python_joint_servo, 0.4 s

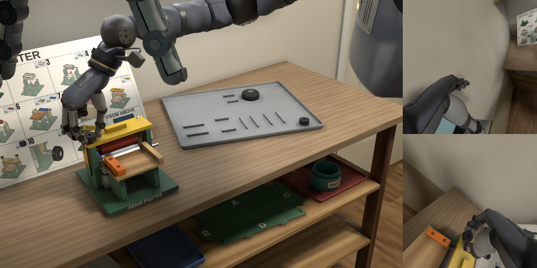R joints 57 27 -65 76 61 -54 -2, 637 -87 151, 0 0 -100, 73 68 0, 20, tips 14 29 124, 24 63 126, 6 63 125, -10 40 61, -21 40 55. L joints 10 83 36 112 88 -101 18, 397 464 514, 0 0 -100, -100 0 0, 96, tips 15 12 123, 21 -106 124, 4 -106 125, -13 -107 122, -28 -104 102. Torso joints 811. Base. Camera 282 738 619, 12 -87 -48, -99 -12 -4
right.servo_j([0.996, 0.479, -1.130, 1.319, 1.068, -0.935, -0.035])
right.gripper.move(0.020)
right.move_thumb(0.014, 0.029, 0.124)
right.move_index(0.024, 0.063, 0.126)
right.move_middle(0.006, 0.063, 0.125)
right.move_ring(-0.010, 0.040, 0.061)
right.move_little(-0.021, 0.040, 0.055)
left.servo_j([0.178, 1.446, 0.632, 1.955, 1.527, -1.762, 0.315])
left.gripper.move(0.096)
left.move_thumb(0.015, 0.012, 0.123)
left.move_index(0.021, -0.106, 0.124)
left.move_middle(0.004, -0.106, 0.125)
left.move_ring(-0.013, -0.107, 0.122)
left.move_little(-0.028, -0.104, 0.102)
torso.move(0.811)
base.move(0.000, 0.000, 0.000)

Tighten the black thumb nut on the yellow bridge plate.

right.servo_j([0.924, 0.381, -1.099, 1.443, 0.446, -1.261, 0.944])
right.gripper.move(0.005)
right.move_thumb(0.017, 0.045, 0.120)
right.move_index(0.022, 0.056, 0.123)
right.move_middle(0.006, 0.055, 0.122)
right.move_ring(-0.010, 0.041, 0.058)
right.move_little(-0.021, 0.041, 0.052)
left.servo_j([0.178, 1.444, 0.632, 1.954, 1.526, -1.763, 0.313])
